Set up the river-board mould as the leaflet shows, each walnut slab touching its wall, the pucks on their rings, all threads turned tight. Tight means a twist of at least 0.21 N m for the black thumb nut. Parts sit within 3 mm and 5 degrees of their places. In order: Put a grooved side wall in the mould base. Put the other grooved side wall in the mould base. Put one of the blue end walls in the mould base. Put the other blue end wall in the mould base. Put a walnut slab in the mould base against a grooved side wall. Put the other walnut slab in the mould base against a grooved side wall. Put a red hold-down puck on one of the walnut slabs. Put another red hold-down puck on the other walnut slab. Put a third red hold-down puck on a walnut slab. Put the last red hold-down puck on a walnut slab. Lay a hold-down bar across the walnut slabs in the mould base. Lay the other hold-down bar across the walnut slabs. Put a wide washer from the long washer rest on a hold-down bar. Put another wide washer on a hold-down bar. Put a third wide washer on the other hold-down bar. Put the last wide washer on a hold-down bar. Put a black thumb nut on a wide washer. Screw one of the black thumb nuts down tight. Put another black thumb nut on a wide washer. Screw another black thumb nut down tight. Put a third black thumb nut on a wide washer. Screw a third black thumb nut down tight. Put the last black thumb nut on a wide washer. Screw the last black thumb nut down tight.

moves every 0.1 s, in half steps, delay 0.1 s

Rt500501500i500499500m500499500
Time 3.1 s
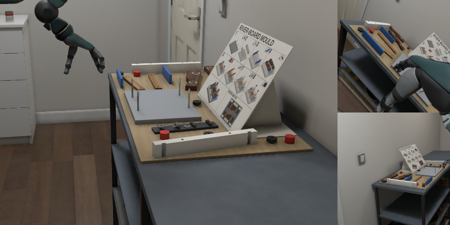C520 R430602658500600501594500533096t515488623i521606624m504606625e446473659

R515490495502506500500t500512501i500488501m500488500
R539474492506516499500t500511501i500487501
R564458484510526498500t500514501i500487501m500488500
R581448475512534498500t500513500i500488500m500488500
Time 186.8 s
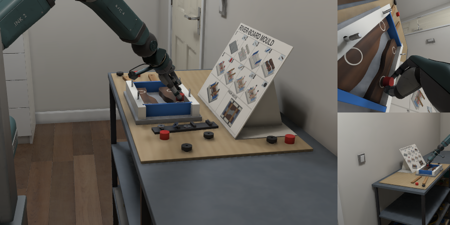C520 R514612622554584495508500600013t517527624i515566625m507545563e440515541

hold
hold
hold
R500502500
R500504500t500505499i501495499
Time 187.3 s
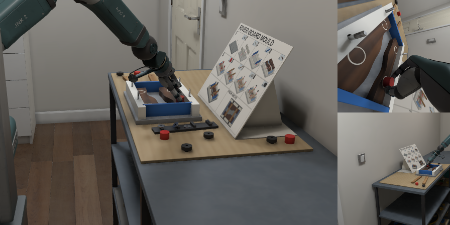C520 R514614622554584495508500600012t515528624i515566625m507545563e440515541

Rt500502500i500498500
Rt500499500i500501500
Rt500497500i500503500
Rt500497500i500503500
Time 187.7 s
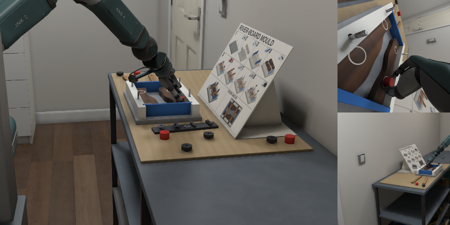C520 R514614622554584495508500600014t515527624i515567626m507545563e440516541

hold
Rt500498500m500499504
Ri500501500m500499506
Rm500500507
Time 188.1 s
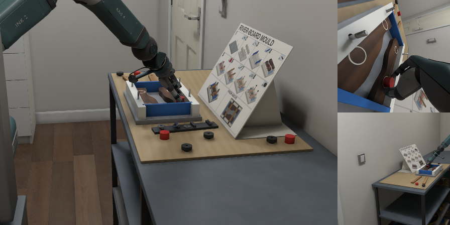C520 R514615622554584495508500600018t515524624i515570626m507544565e440516541

Rt500499500m500500506
Rm500500505
Rm500499504
R500498500m500500502
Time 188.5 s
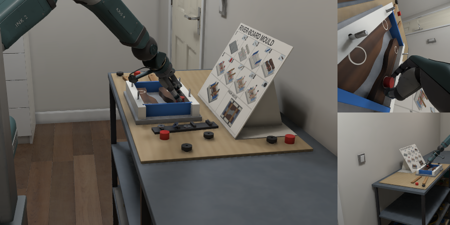C520 R514615622554584495508500600019t515523624i515571626m507543572e440516541

R500484500m500500502
R500468500
R498456499
R498450499
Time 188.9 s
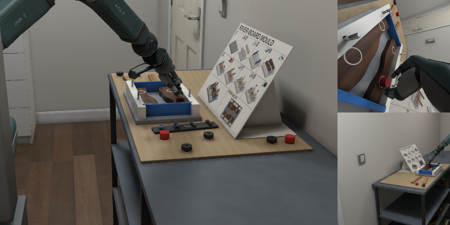C520 R514610622554584495508500600019t515523624i515571626m507543574e439514540

R500454500
R502462501
R502478501
R500492500
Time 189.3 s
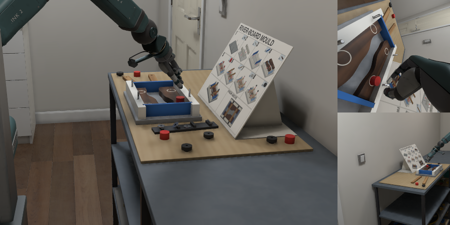C520 R514602622554584495508500600019t515523624i515571626m507543574e437510538

hold
hold
R497504474500502500500t500496500i500503500
R494510446499506502500
R487512419499510504500
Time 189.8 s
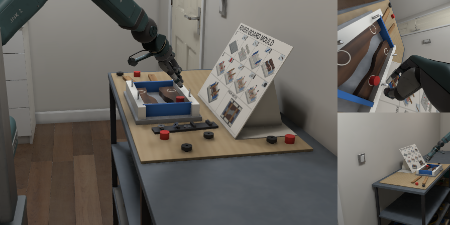C520 R513602620554584495509500600020t515523624i515572626m507543574e437509537

R483516405498512506500
R480520400496512507500
R478520399496512507500
R476520401498514508500
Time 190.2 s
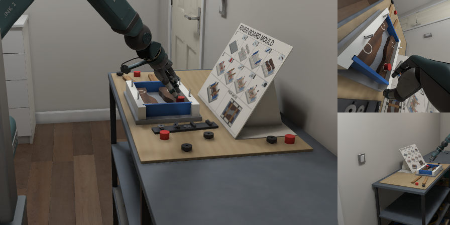C520 R510605602551586490516502599024t515520624i515574626m507543574e435501529

R473518402498514508500
R471518403496512507500
R470518407496512505500
R475516423498510506500
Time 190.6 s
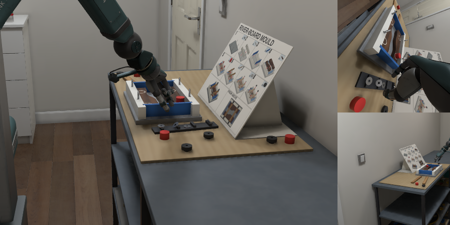C520 R504609582545588484525504597024t515520624i515574626m507543574e432495521

R481512444499508504500
R490506470
R497502489
hold
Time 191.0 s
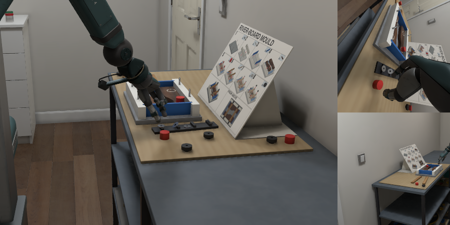C520 R499612570542589482530505595024t515519624i515574626m507543574e430492517

R502500499499500502500
hold
R500500500
R500504500500500500500
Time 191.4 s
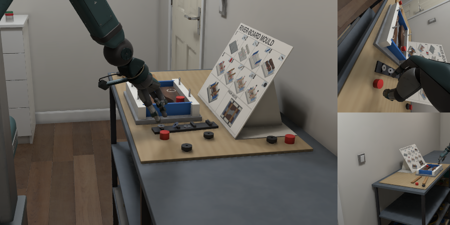C520 R499612569542589481530506595024t515519624i515574626m507543574e430492517

R507522498500502500500
R514538494
R516544495500502500500
R509538497500502500500
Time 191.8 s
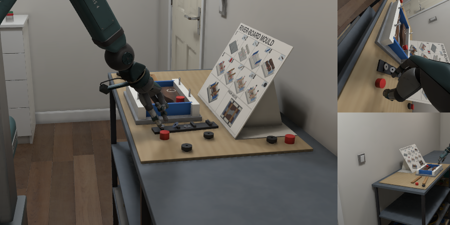C520 R501616569541589480531506595024t515519624i515574626m507543574e433494518

R502532499
R500526500
R500516500
R500506500
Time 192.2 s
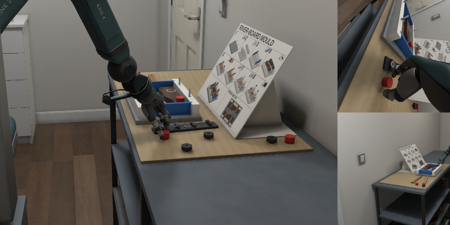C520 R502623568541589480532506594024t515519624i515574626m507543574e437498521

hold
Rt500505500i500494500
hold
Rt500505500i500494500
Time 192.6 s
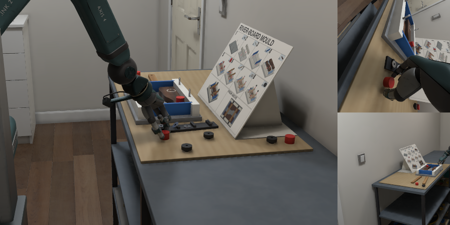C520 R502624568541589480532506594021t515521624i515571626m507543574e437499521

Rt500504500i500494500
Rt500504500i500494500
Ri500494500
Rt500501500i500496499
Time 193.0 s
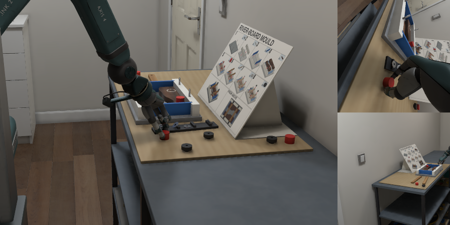C520 R502623568541589480532506594014t515526624i515566626m507543574e437499521

Rt500506499i501493498m500500497
Rt501508498i502492497
Rt501510498i501491498m500500497
Rm500500497
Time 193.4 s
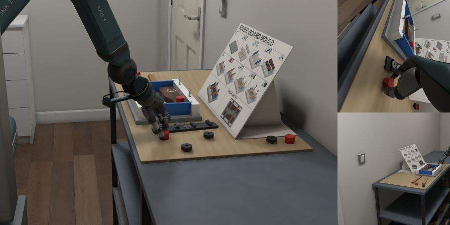C520 R502623568541589480532506594013t515526624i516564625m507543572e437499521

Rm500500497
Rm500500497
R500498500
R500482500m500500497
R498466506
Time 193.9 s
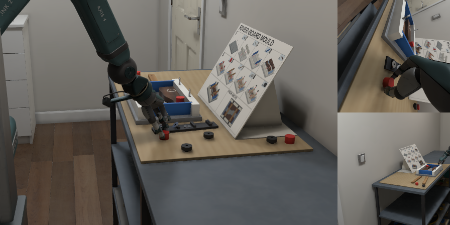C520 R502623568541589480532506594013t515526624i515564626m507544568e437498521

R497456524500496500500
R494454546500492500500m500500497
R489452570500488500500
R484450585500484500500
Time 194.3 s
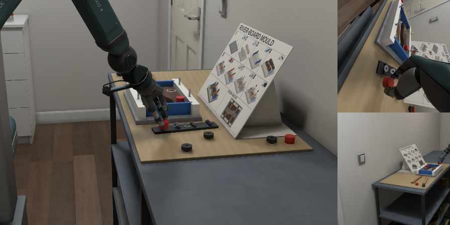C520 R501615573542589481529506595013t515526624i515564626m507544566e433495520

R480452594500482500500m500501498
R475460597500482500500
R468474599500482500500
R463484602500482500500
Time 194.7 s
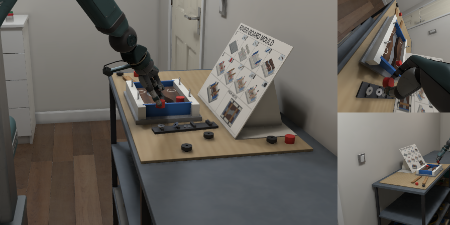C520 R498607589544589485520506598013t515526624i515564626m507544563e429495524

R459494600502484501500
R459500592502484501500
R468510565500488500500
R480520540
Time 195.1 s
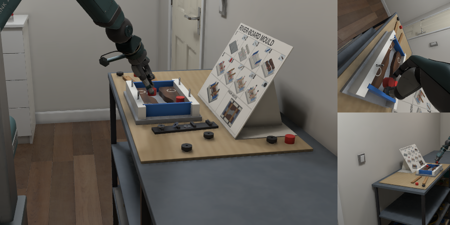C520 R491604611545589491506506600013t515526624i515564626m507545562e427499532

R490516518502498501500
R494508506
hold
hold
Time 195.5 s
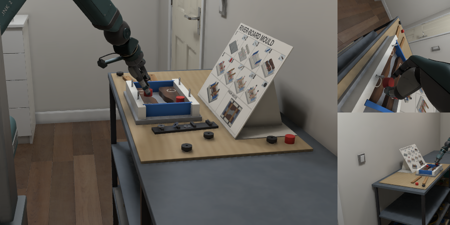C520 R488607617545589493503506600013t515526624i515564626m507545562e427501535

R500506500
R500512500501498498500
R500522500
R500526500
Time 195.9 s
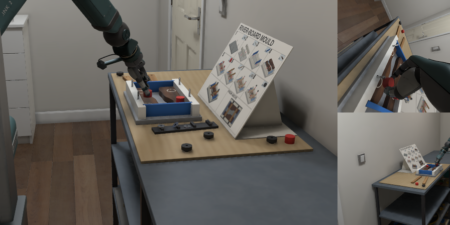C520 R488608617545589493503506600013t515526624i515564626m507545562e428502536

R500528500
R500522500
R498514499
hold
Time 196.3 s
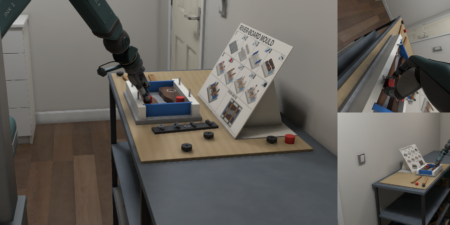C520 R488613617546589494503506600013t515526624i515564626m507545562e429504538

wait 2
R500500500
R502502501499500502500
R502504501
Rt500507499i501493498
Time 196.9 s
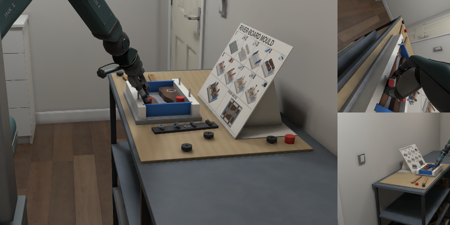C520 R488614617546589493503506600013t515526624i515564626m507545562e429505538

R500502500500500500500t500502500i500498500
Rt500499500i500501500
Rt500497500i500503500
Rt500495500i500505500
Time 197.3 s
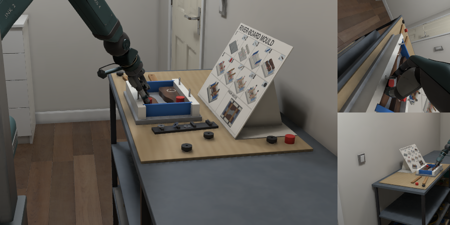C520 R488615617545589493503506600015t515525625i515565626m507545562e429505538

Rt500495499i500508499m500499505
Rt500499500i500505500m500498507
Rt500502500i500502500m499499509
Ri500499500
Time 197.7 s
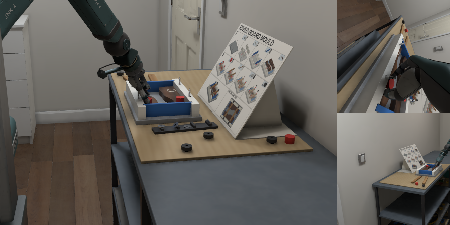C520 R488615617545589493503506600022t515520624i515572626m507543566e429505538

Rm499501505
Rm500500502
Rm500500502
R500496500
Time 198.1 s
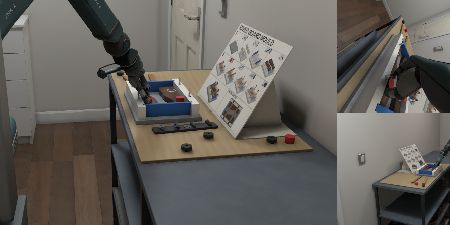C520 R488615617545589493503506600019t515523625i515571626m506543573e429505538

R500482500
R500468500
R500454500
R500450500
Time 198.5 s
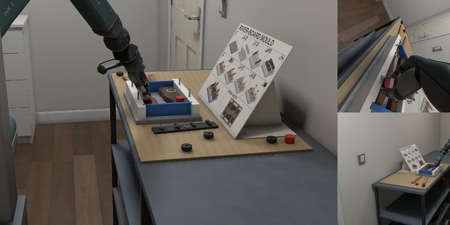C520 R488610617545589493503506600019t515523625i515571626m506543574e428503537

R500452500
R500462500
R500476500
hold
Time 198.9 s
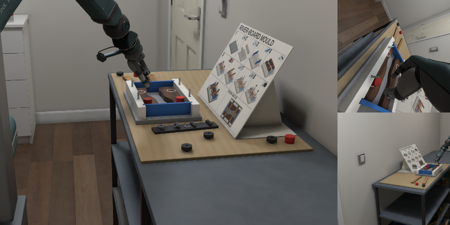C520 R488601617545589493503506600019t515523625i515571626m506543574e426499533

hold
hold
R517500493503510505500t500496500i500503500
R536500484508520509500
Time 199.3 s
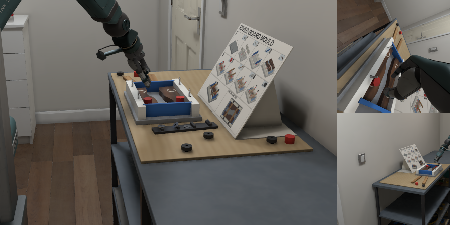C520 R488601617545589493503506600019t515523625i515571626m506543574e426499533

R551500476511528512500
R557500471512532514500
R560498468512534514500
R560498466513534512500
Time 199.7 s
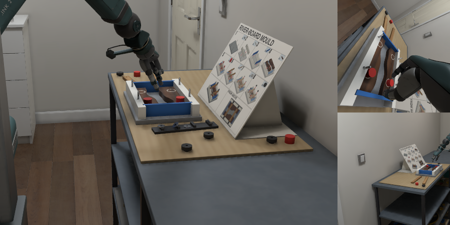C520 R498601612535593491524500597025t515519625i515574626m506543574e429500532

R559500464513534512500
R560500462515534513500
R560498460515534513500
R558498459515534511500
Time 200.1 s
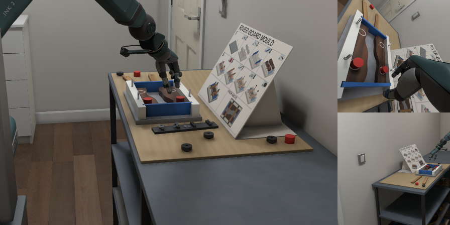C520 R510601605524597494547494588025t515519625i515574626m506543574e434501529

R557500457515534511500
R557500457515534511500
R558500455515534511500
R556500452515534511500
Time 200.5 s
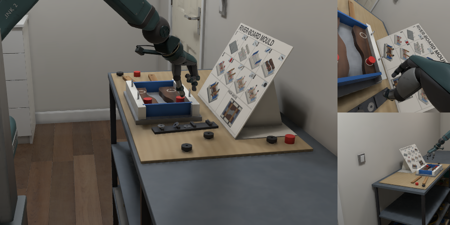C520 R521601597515599500568490573025t515519625i515574626m506543574e439502526

R553500451516534509500
R553500449516534509500
R554500447518534510500
R552500447518534510500
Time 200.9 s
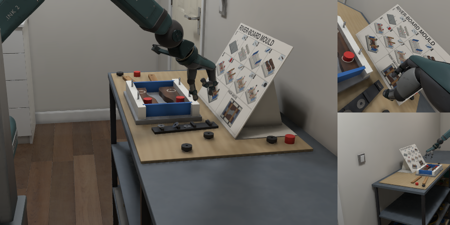C520 R532601587508599509584488553025t515519625i515574626m506543574e444504523

R550500446519532508500
R549500444517532507500
R549500442519534508500
R548500439519534508500
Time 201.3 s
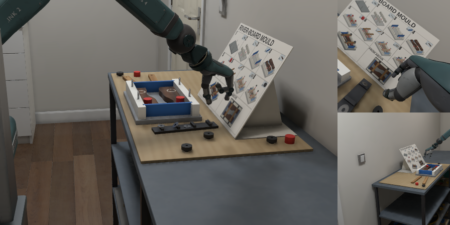C520 R542601577505598520595489530025t515519625i515574626m506543574e448505518

R546500439519534508500
R546500439519532508500
R544502438519532506500
R545502436519534506500
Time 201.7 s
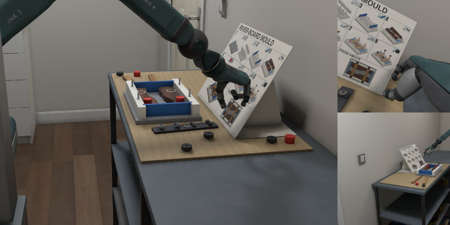C520 R551601565506594532600492505025t515519625i515574626m506543574e451506514

R548504437519534506500
R558508440519532506500
R577520454518530503500
R595528470516524503500
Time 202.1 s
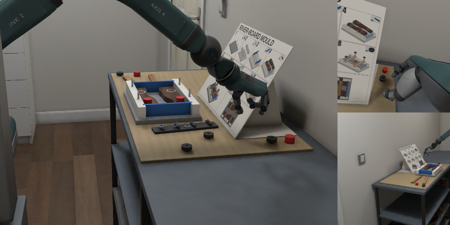C520 R562602554511589544598497481025t515519625i515574626m506543574e456509509

R604538494510516501500
R600540514
R583536521
R561526519
